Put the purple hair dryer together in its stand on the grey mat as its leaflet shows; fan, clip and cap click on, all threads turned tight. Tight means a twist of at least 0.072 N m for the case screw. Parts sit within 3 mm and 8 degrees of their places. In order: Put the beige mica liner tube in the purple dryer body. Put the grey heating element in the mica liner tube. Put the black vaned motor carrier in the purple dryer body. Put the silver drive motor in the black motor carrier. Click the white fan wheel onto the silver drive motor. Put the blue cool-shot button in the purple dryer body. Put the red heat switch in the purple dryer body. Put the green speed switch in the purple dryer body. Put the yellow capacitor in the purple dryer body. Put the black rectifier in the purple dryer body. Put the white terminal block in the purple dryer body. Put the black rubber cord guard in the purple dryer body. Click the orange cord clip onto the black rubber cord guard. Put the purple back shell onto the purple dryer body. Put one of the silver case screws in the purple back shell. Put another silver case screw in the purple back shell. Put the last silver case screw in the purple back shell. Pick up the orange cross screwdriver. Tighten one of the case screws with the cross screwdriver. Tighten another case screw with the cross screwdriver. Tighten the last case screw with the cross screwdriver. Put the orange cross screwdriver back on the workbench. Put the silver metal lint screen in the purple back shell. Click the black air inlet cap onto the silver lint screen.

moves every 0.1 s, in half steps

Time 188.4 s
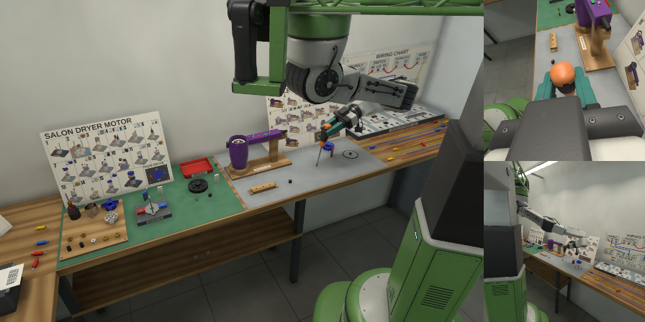C534 R579660534415542467464500593033e616598477

R500510498
R500506498
R498508498
R498508500502500492500
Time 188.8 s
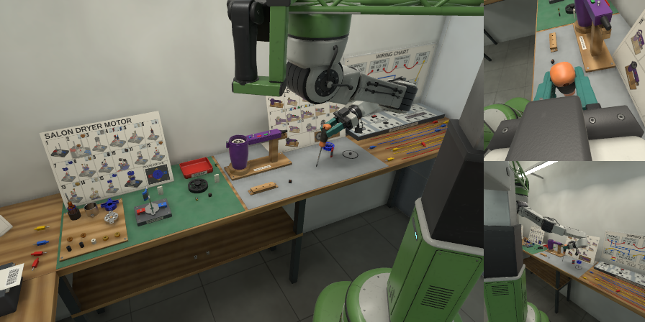C534 R579660534415541467464500593033e616599477

R498510498506500486500
R500512498510500476508
R500512498513500468500e527462473
R500514500515500466500
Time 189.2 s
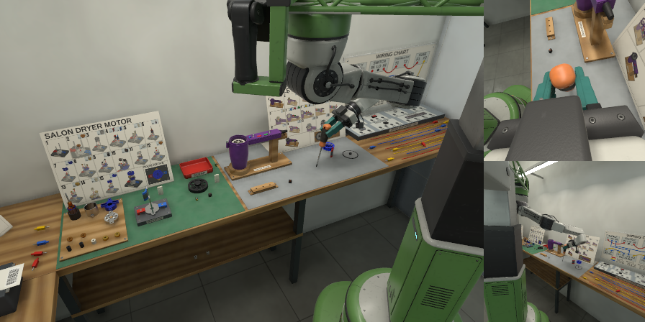C534 R579661534424558470464500593034e620594473

R500512500515500466500
R502512500513500466500
R502510500513500464500
R502512500515502464500e516454486
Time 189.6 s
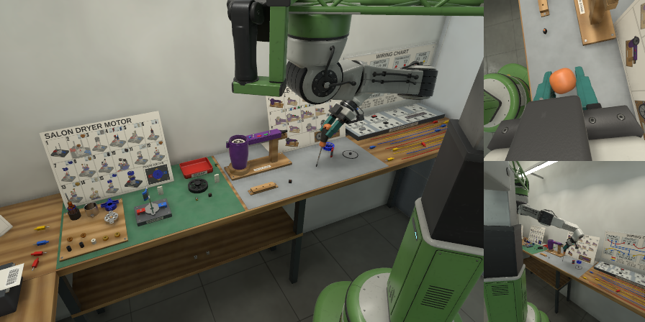C534 R580662534441577477464501593034e624586470

R500510500515500466500
R502510500513500466508
R502510500513500466500
R502510498513500466500
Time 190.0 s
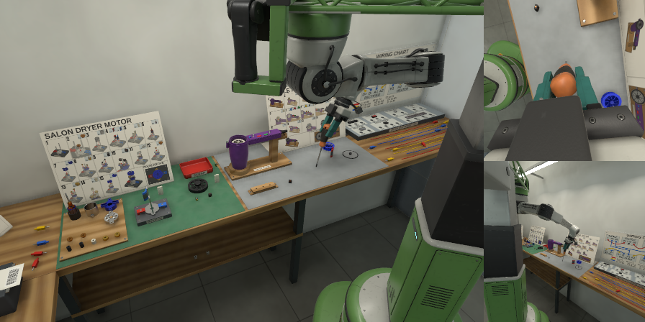C534 R581663535461591485464500593034e626576468

R504510498513500466500
R502508498513500464500e498458510
R502506500513500466500e496458516
R500504500510500478500
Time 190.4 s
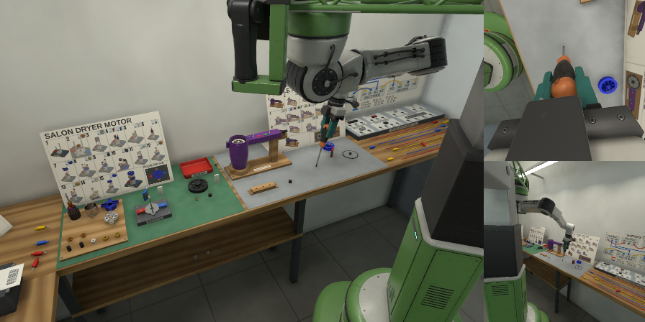C534 R581664535484598493465501594034e626567470

hold
R500504498
hold
hold
R498478498500488500490
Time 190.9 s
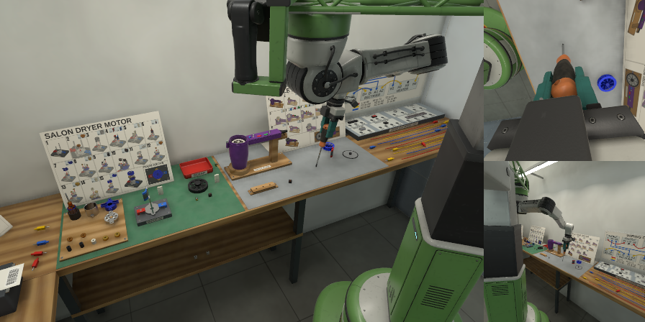C534 R581664535485599494464500593034e625566470

R496450498502474498500
R490420500502454496500
R478406500502436496500
R462404503504426496500e482434520
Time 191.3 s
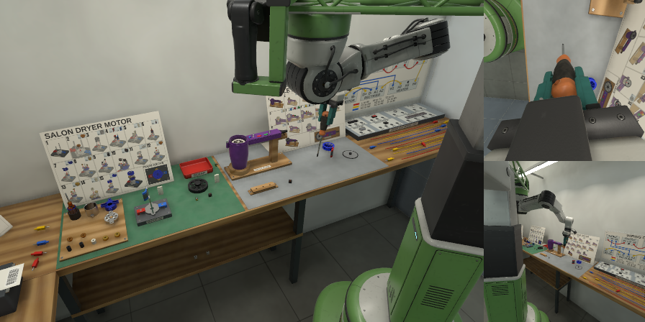C534 R578647535491599492432500574033e624556471

R450410503504424496500e478438524
R438418505504422498500e473446533
R430424505504422498500
R422432508504424498500
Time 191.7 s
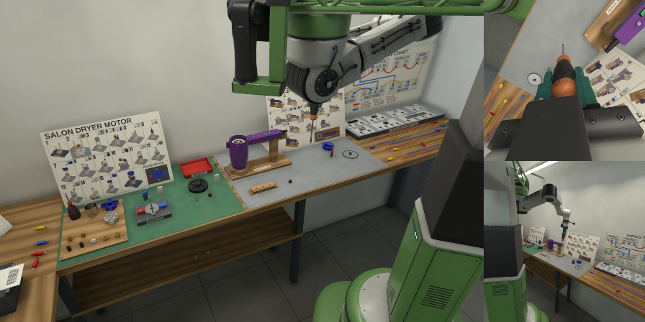C534 R564630536498600492403500525033e619544477

R418438508504424500500e467472543
R412446510504424500500e463476547
R408450510506424502500e461482549
R404458510506424502500e457488553
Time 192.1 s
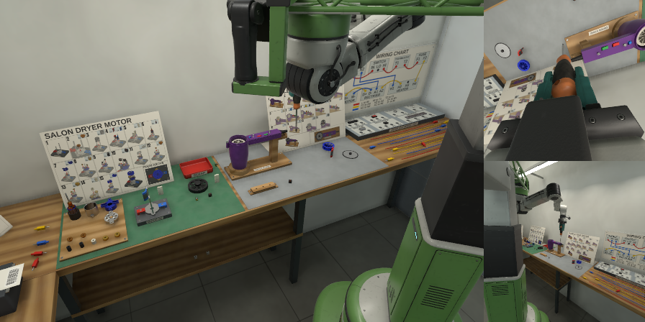C534 R546618538502600496405500470033e611539487

R402462510504424504500e455494555
R400472508504426504500e451502557
R404480508504430504500e451508555
R424496508504442504500e459514545
